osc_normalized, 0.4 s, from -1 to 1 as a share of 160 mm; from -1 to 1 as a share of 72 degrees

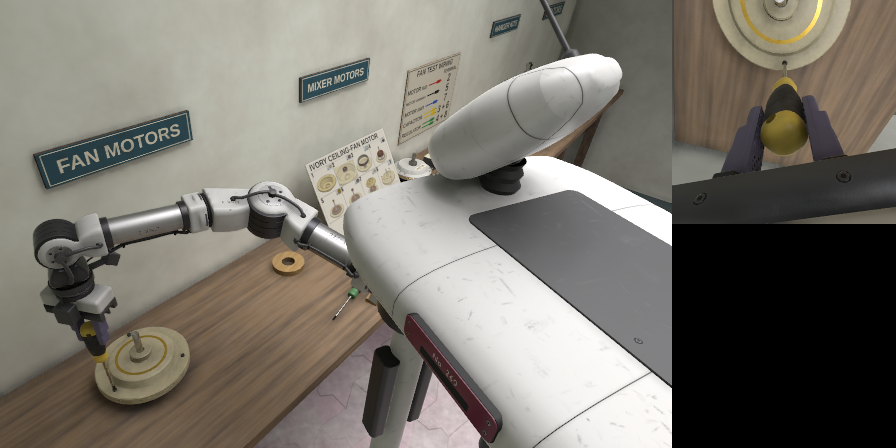R 517 574 227, 1 0 -100, -59 -81 -1, 33. Base. Camera -200 433 919, 73 -38 -57, -43 -90 5

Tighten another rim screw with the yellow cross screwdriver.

[-0.001, -0.002, 0.007, 0.000, 0.001, 0.592, 0.57, 0.000, 0.000, 0.000]
